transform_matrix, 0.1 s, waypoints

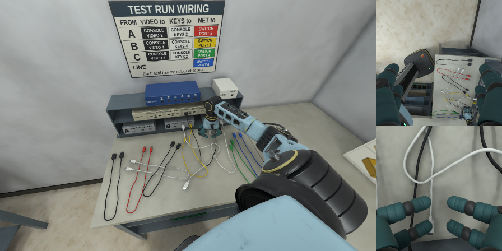R 452 -467 37, -5 3 -100, 60 80 0, 18, tips 19 -17 109, 19 17 109, -19 17 109, -19 -17 109. L 500 276 574, 0 0 -100, 91 -43 0, 112, tips 19 66 131, 19 -66 131, -19 -66 131, -19 66 131. Base. Head -38 45. Camera 118 -51 647, 56 -44 -71, -62 -79 0
right matrix: -0.798 0.600 -0.051 0.452 0.599 0.800 0.033 -0.467 0.061 -0.004 -0.998 0.037; gripper: 0.018; thumb: 0.019 -0.017 0.109; index: 0.019 0.017 0.109; middle: -0.019 0.017 0.109; ring: -0.019 -0.017 0.109
left matrix: 0.425 0.905 -0.001 0.500 0.905 -0.425 -0.003 0.276 -0.003 0.001 -1.000 0.574; gripper: 0.112; thumb: 0.019 0.066 0.131; index: 0.019 -0.066 0.131; middle: -0.019 -0.066 0.131; ring: -0.019 0.066 0.131
base: 0.000 0.000 0.000
head: -0.664 0.785

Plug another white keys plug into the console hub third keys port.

right matrix: -0.799 0.600 -0.047 0.451 0.599 0.800 0.030 -0.466 0.055 -0.004 -0.998 0.030; middle: -0.019 0.018 0.109; ring: -0.019 -0.018 0.109
left matrix: 0.432 0.902 -0.001 0.500 0.902 -0.432 -0.003 0.276 -0.003 0.000 -1.000 0.574
head: -0.654 0.784
